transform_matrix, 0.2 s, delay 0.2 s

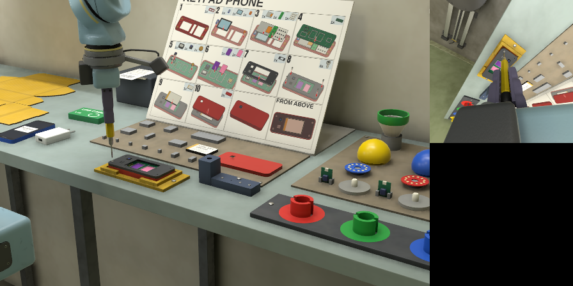R 393 -66 104, -1 0 -100, 67 74 -1, 12. Base. Camera -332 -830 421, 76 56 -34, 59 -81 -2
matrix: -0.744 0.668 -0.009 0.393 0.668 0.744 -0.004 -0.066 0.004 -0.009 -1.000 0.104; gripper: 0.012
base: 0.000 0.000 0.000

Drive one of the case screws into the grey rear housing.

matrix: -0.741 0.671 -0.010 0.394 0.671 0.741 -0.004 -0.065 0.005 -0.009 -1.000 0.098; gripper: 0.000
